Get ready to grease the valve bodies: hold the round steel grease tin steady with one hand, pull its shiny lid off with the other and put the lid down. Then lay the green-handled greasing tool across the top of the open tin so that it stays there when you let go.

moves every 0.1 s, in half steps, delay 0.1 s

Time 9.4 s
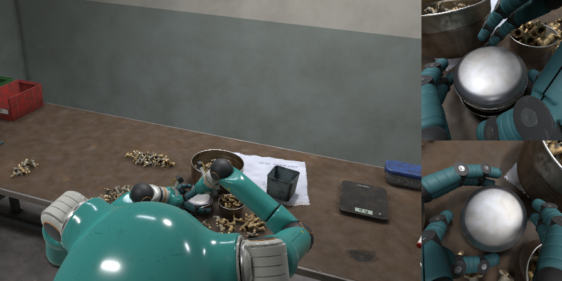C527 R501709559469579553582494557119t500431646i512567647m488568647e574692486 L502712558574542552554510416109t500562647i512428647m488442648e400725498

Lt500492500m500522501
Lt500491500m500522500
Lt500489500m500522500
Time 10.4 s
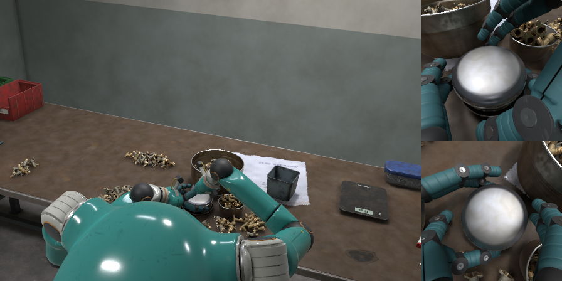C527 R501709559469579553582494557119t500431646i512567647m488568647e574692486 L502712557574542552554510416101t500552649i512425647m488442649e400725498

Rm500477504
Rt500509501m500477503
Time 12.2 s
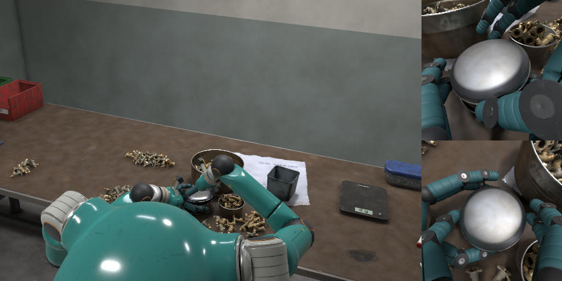C527 R502704559468579553582494557101t500444645i512564647m488560649e575690486 L502711557574542552553510416101t500552649i512425647m488443649e400725498

R563448488
R578448486
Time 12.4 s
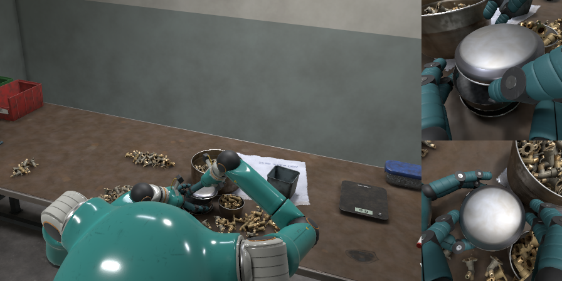C527 R507699557469579553582494557102t500443645i512564647m488559649e578687486 L502712558574542552554510416101t500552649i512425647m488442649e400725498

R589456483500504500500
R593466481500510500500e553488462
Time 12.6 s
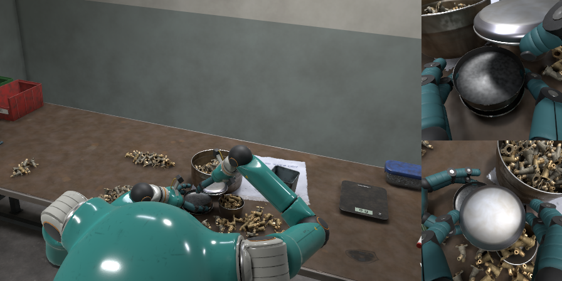C527 R517694556469579553582494557102t500443645i512564647m488559649e584684483 L502712558574542552554510416101t500552649i512425647m488442649e400725498

R597482478498516499500
R598496476498520499500
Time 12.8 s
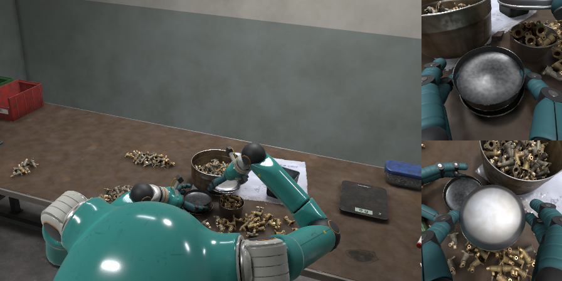C527 R530690553473579555586494551102t500443645i512564647m488559649e593683476 L502712558574542552554510416101t500552649i512425647m488442649e400724498

R599504475500524500500
R599508475500528500500
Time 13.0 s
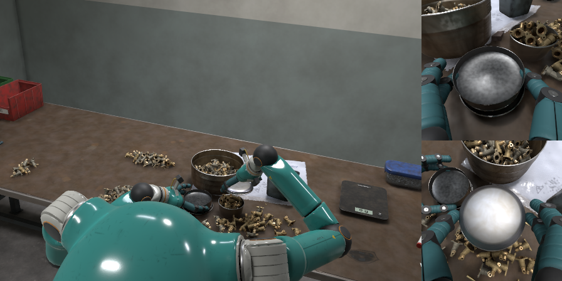C527 R538690551476579557589494546102t500443645i512564647m488559649e596682473 L502712558574542552554510416101t500552649i512425647m488442649e400724498

R598508476500530500500
R596508475500528500500e536502443
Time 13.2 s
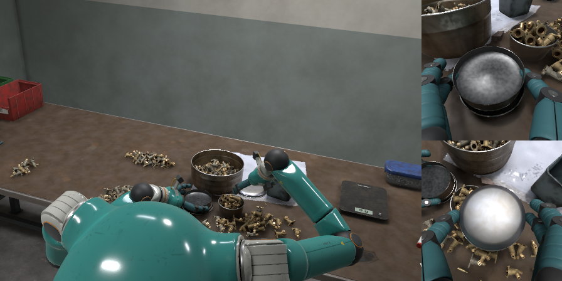C527 R549691548482579559593494536102t500443645i512564647m488559649e601682466 L502712558574542552554510416100t500552649i512425647m488442649e400724498

R597510474500528500500
R597510474498528499500
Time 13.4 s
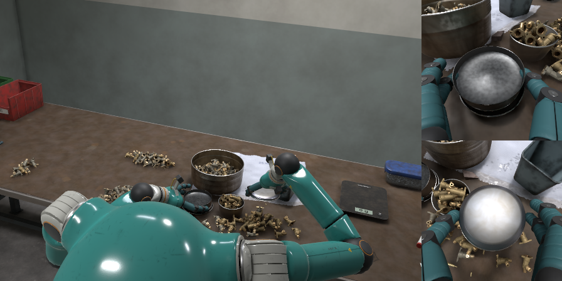C527 R560692545489579561597494526102t500443645i512564647m488559649e606683460 L502712558574542552554510416100t500551649i512425647m488442649e400725498

R596508475499528497500
R596508475501528498500
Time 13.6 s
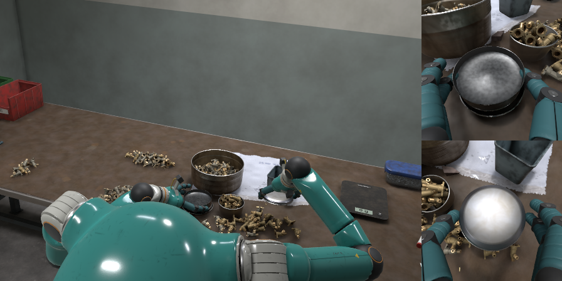C527 R571693543495579561599494515102t500443645i512564647m488559649e609682453 L502712558574542552554510416100t500551649i512425647m488442649e400725498

R599510475500528500500
R599510475500528500500e517494447
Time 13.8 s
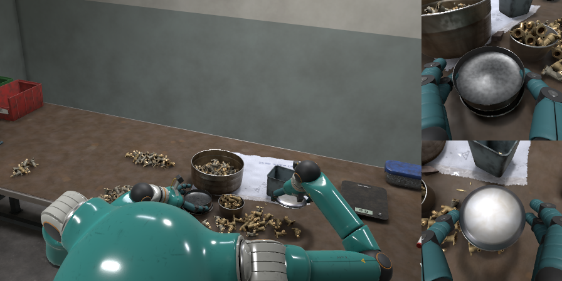C527 R585695539504579562600494502102t500443645i512564647m488559649e614680443 L502712558574542552554510416100t500551649i512425647m488442649e400725498

R596510475498528499500e514496453
R596510475498530499500e512492456
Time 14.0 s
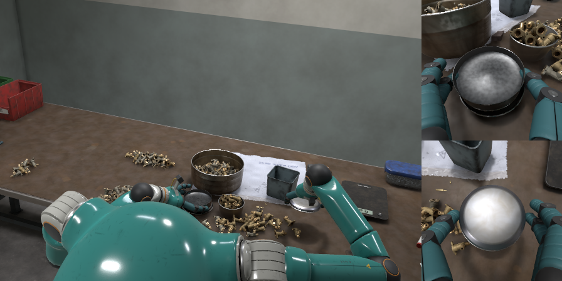C527 R596696537510579560599494491102t500443645i512564647m488559649e615680437 L502712558574542552554510416100t500551649i512425647m488442649e400725498

R596516475501528498500
R589526479501526498500
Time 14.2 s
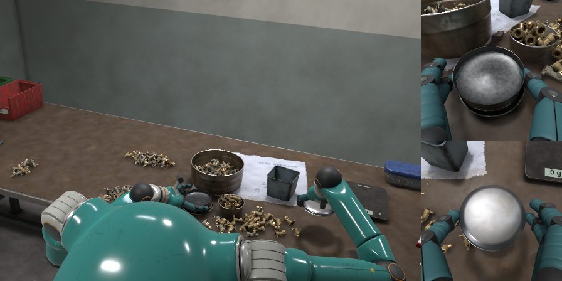C527 R604697535515579559598494483102t500443645i512564647m488559649e616679435 L502712558574542552554510416100t500551649i512425647m488442649e400725498

R566546483500520500500
R538564490500512500500
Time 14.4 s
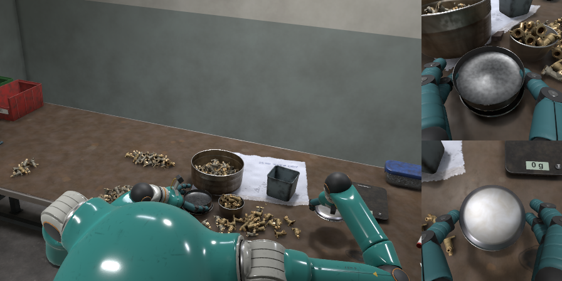C527 R614702532521579558596494472102t500443645i512564647m488559649e617679429 L502712558574542552554510416100t500551649i512425647m488442649e400725498

R516562496
R505550499
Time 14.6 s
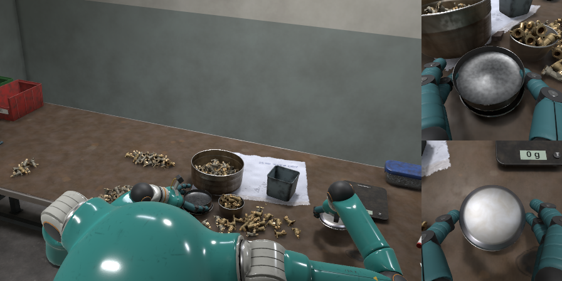C527 R617708531523579557595494470102t500443645i512564647m488559649e616681427 L502712558574542552554510416100t500551649i512425647m488442649e400725498

R500536500
R498524499
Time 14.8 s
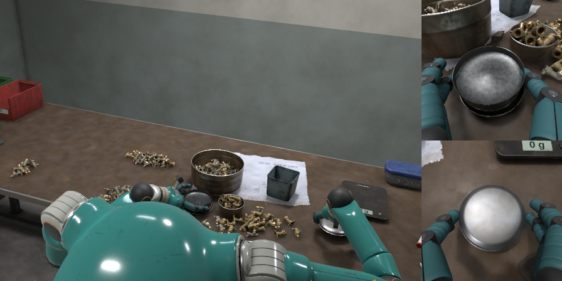C527 R617713531523579557595494470102t500443645i512564647m488559649e616683426 L502712558574542552554510416100t500551649i512425647m488442649e400725498

R498514499
hold
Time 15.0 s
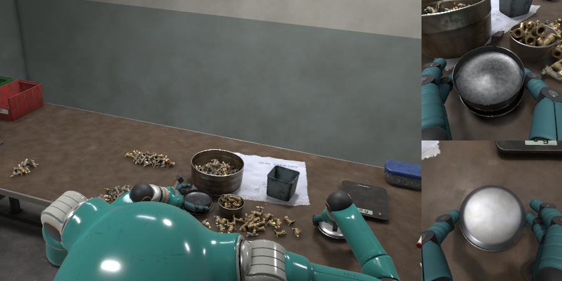C527 R617715531523579557595494470102t500443645i512564647m488559649e616684426 L502712558574542552554510416100t500551649i512425647m488442649e400725498

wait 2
Rt500507501m500489502 Lt500489500m500514501
Rt500501500m500500501 Lt500501500m500500501
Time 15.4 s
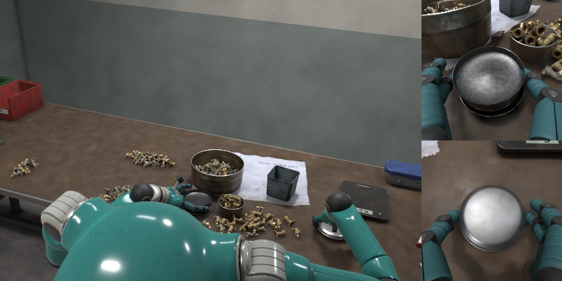C527 R617715531523579557595494470102t500443645i512564647m488559649e615685425 L502712558574542552554510416101t500551649i512425647m488442649e400725498

Rt500498500i500502500m500501500 Lt500502500m500499500
Rt500497500i500503500m500502500 Lt500503500m500498500
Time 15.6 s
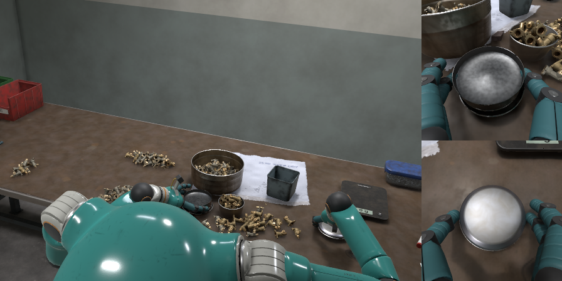C527 R617715531523579557595494470103t500443645i512564647m488561649e615685426 L502712558574542552554510416103t500553649i512425647m488440649e400725498

Rt500496500i500505500m500503500 Lt500503500m500498500
Rt500490500i500507500m500508500
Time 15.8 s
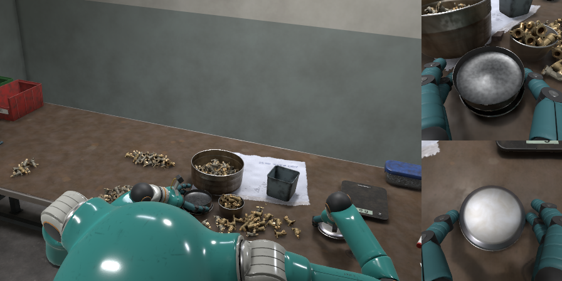C527 R617715531523579557595494470107t500440645i512567647m488562649e615685426 L502712558574542552554510416105t500554649i512425647m488439649e400725498

Rt500491501i500504500m500509499 Lt500505500i500501500m500497500
Rt500491500i500501500m500505498 Lt500510498i500503500m500495499
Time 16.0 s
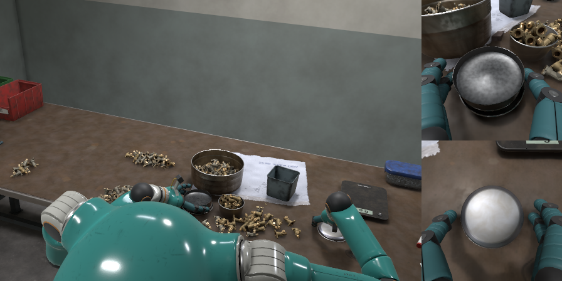C527 R617715531523579557595494470118t500435645i512571647m488568649e615685426 L502712558574542552554510416107t500556649i512425647m488438649e400725498

Lt500512498i500505500m500495499
Lt500510498m500495499
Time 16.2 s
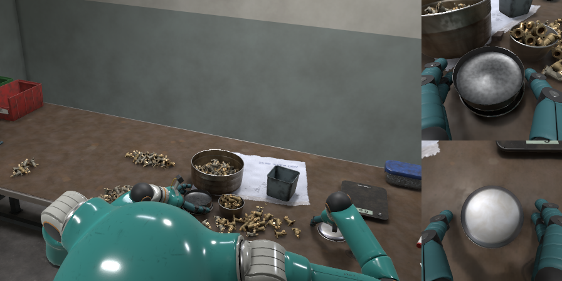C527 R617715531523579557595494470124t500430646i512571647m488570648e615685426 L502712558574542552554510416113t500562648i512428647m488435648e400725498

Lt500506498m500497499
Lt500503498m500498499
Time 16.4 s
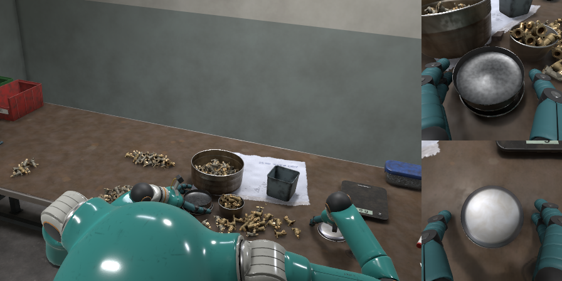C527 R617715531523579557595494470125t500428645i512571647m488570647e615685426 L502712558574542552554510416119t500568647i512431647m488432648e400725498

hold
hold
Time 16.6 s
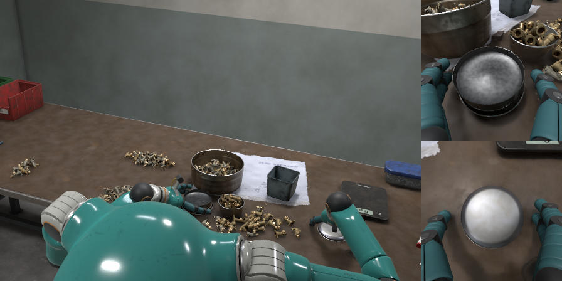C527 R617715531523579557595494470126t500428645i512571647m488570647e615685426 L502712558574542552554510416121t500570646i512431647m488431647e400725498

R500476500t500510501i500493500m500492500e501496505 L487488490
R498450496t500513501i500489500m500489500 L472474481m500499500
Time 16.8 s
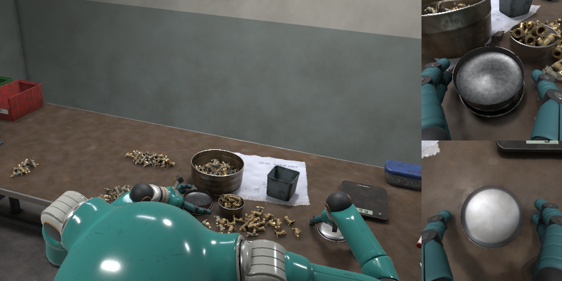C527 R617715531523579557595494470125t500428645i512570647m488570647e615685426 L502711557574542552554510416122t500570646i512431647m488431647e400725498

R491424495500498500500t500512500i500489499m500489499 L456460472e470490492
R482414494500494500500t500507499i500490499m500490499 L444448469498498499500
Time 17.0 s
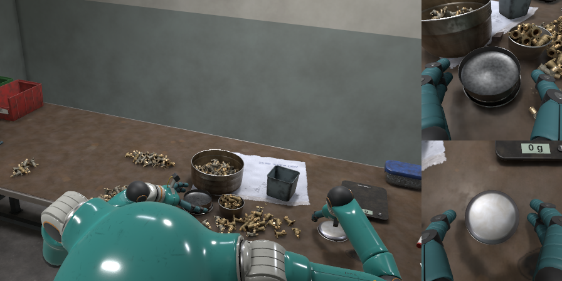C527 R616708531523579557595494471107t500438646i512562647m488561647e616683426 L498708555574542552554510416122t500570646i512431647m488431647e398724498

R455424497503484499500t500504500i500489500m500489500 L427446487497496501500
R428444497506474497500t500504500i500488500m500488500 L415452510496494502500
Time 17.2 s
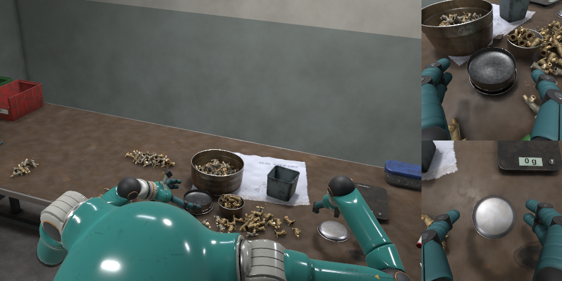C527 R613698530521578559596494474097t500442646i512556646m488556646e617678427 L491702552574542553555509417123t500570645i512431647m488430647e394722497

R410466498506468497500t500505500i500488500m500488500e500500504 L412462534495492501500
R405482500506464497500t500507500i500488500m500488500e498512508 L411470547495488501500
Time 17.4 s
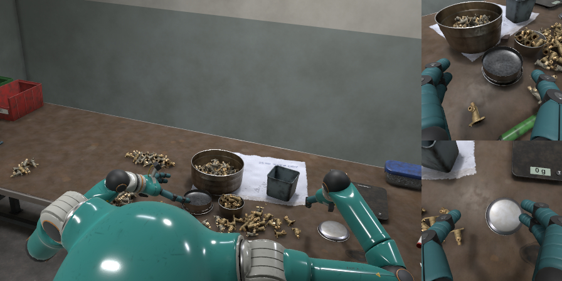C527 R604693530515576563599493485087t500444646i512549647m488548647e618676427 L481697554572544554557508418123t500570645i512431647m488430647e387718497

R404492501508464498500t500508500i500488500m500488500 L408474545494486503500
R404496501508464498500t500509500i500488500m500488500 L403472533494486503500e452468483
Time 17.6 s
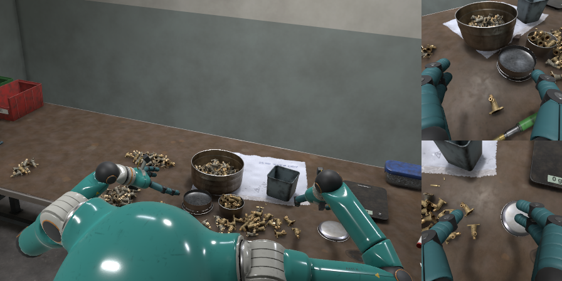C527 R593692530507575566600492498076t500448646i512542647m488541647e617677428 L471694559569546556561507421123t500570645i512431647m488430647e380714497

R404498501507464500500t500509500i500488500m500488500 L400470520492484502500e454472475
R404500501507464500500t500509500i500488500m500488500 L399468510492484502500e454472472
